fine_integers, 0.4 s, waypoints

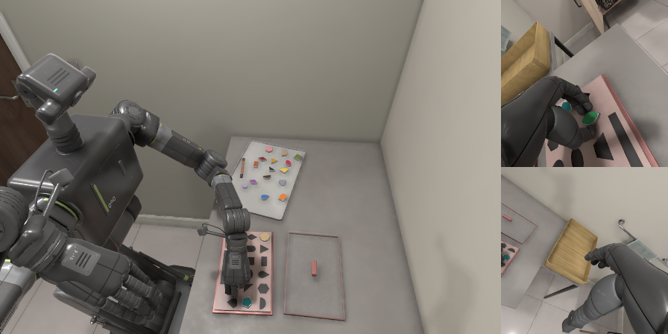R 313 -340 498, 0 0 -100, 100 0 0, 96, tips 15 -12 123, 21 106 124, 4 106 125, -13 107 122, -28 104 102. L 405 -84 32, 0 -1 -100, -16 99 -1, 23, tips 15 -27 124, 24 -65 126, 7 -65 125, -10 -43 56, -22 -42 51. Base. Camera 590 -538 1019, -17 70 -70, 98 19 -4
31291,-34050,49773,-22218,-22198,-29,9600,1496,-1204,12306,2111,10565,12424,395,10633,12532,-1254,10668,12163,-2814,10436,10223,40475,-8363,3186,2524,-31297,100,2302,1487,-2738,12424,2418,-6540,12563,657,-6540,12525,-1028,-4327,5592,-2189,-4177,5053,0,0,0

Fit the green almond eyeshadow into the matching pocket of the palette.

31316,-34033,49776,-22228,-22212,-41,9600,1492,-1200,12307,2112,10562,12425,393,10631,12533,-1256,10666,12164,-2816,10434,10224,40511,-7318,5061,2862,-31249,42,3026,1483,-2328,12430,2418,-6840,12563,657,-6840,12525,-1028,-4127,6192,-2089,-3977,5553,5,1,-2
